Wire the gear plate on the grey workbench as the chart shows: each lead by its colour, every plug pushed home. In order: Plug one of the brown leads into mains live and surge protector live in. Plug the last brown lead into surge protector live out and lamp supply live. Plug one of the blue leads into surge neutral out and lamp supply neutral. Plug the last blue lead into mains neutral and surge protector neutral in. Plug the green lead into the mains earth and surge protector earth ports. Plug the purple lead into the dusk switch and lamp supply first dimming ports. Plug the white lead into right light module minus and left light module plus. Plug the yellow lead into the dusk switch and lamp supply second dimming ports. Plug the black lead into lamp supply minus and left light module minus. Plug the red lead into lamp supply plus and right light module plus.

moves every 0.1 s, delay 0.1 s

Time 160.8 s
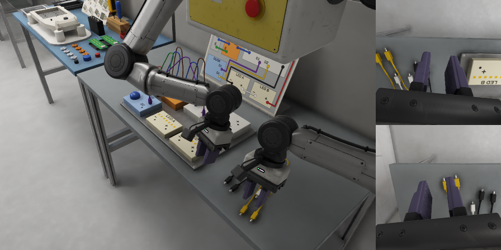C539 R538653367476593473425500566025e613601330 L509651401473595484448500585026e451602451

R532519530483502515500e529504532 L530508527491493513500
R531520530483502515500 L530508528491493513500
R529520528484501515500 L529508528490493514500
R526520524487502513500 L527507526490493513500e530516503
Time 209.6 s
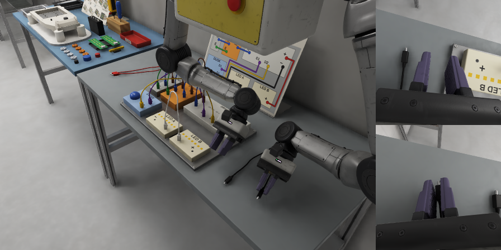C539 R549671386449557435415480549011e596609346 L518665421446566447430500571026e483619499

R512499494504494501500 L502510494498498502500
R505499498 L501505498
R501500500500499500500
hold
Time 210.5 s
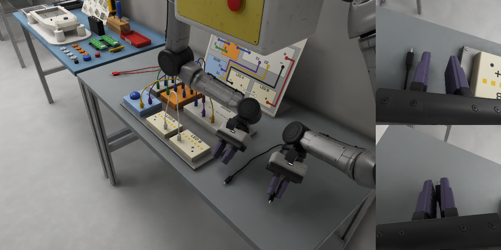C539 R555671383454560434411475539011e600607345 L519670418446561443428500569026e484620495

L513503483494500506500
L516505479492499508500
L514508481493499507500
L509509486495500505500
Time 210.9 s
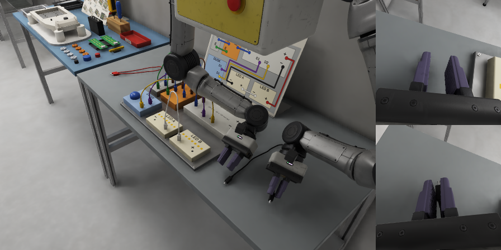C539 R555671383454560434411475539011e600607345 L524671411441551437427500569026e491622489

L504510492
L500510497
L499508499
L499505499
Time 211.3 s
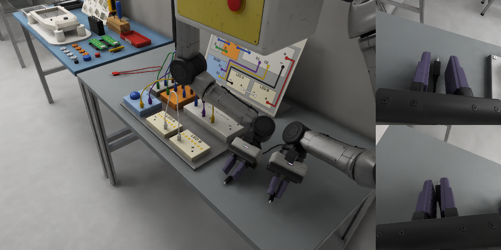C539 R555671383454560434411475539011e600607345 L527676407439546435427500569026e496622483

L500503499
hold
hold
L500499500500500500474
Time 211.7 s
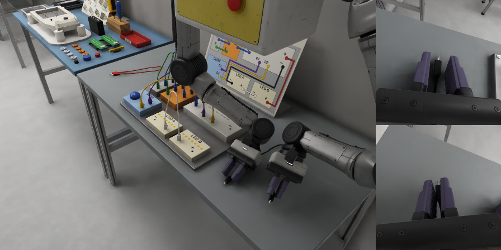C539 R555671383454560434411475539011e600607345 L526677407439546435427500569026e496622483

hold
hold
hold
hold
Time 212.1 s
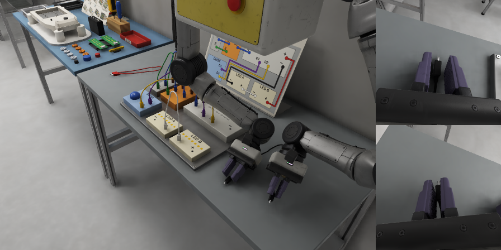C539 R555671383454560434411475539011e600607345 L527677407439546435427500569019e496622483

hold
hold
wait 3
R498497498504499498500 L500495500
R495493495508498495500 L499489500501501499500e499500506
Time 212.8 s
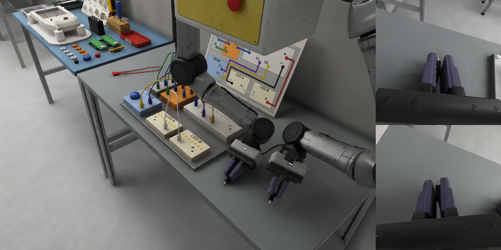C539 R555671383454560434411475539011e600607345 L526677407439546435427500569011e496622483

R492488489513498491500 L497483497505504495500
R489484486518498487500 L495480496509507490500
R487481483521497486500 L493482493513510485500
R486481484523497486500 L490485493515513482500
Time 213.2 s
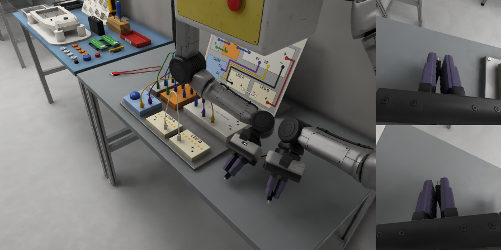C539 R552666380466577446407480531011e601601336 L525670406440556443431501573011e495622485

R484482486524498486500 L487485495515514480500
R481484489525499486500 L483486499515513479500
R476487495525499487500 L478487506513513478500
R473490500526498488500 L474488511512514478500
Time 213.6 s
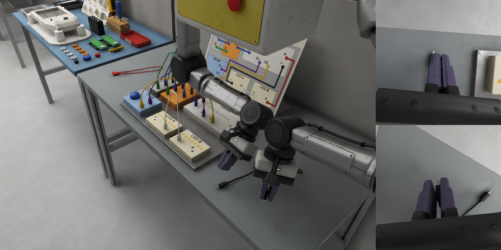C539 R545658373485596478403491523011e598589321 L520664404452583470447500585000e495622485

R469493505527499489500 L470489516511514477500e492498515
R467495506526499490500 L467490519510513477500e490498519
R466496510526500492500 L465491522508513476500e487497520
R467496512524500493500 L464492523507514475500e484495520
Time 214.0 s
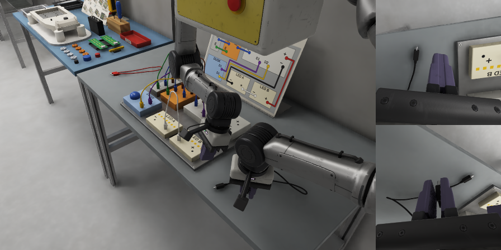C539 R532654374502599517402499519011e588584314 L507658410481598492466501594000e491622492

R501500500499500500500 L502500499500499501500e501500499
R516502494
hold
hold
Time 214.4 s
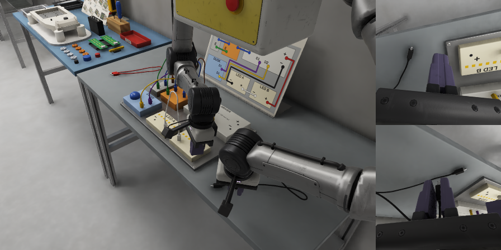C539 R529654376505596526402499519011e585583313 L504657413490599496470501596000e490621494

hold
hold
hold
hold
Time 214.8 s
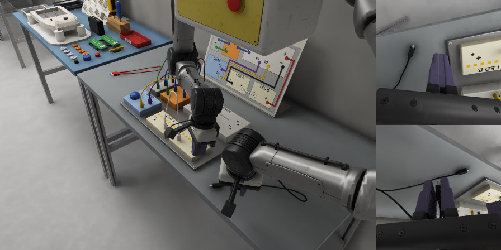C539 R528654375505597526402499519011e585583313 L503657413489599496470501595000e490621494

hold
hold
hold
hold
